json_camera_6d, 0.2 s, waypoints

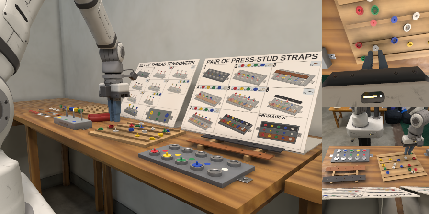R -159 39 881, 2 99 13, 74 7 -66, 14. Camera 212, -2 -99 -13
{"arm": {"position": [-0.159, 0.039, 0.881], "rotation": [0.668, -0.110, 0.736, 0.744, 0.074, -0.664], "gripper": 0.014}}

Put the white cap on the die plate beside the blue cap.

{"arm": {"position": [-0.158, 0.048, 0.882], "rotation": [0.668, -0.110, 0.736, 0.744, 0.075, -0.664], "gripper": 0.014}}
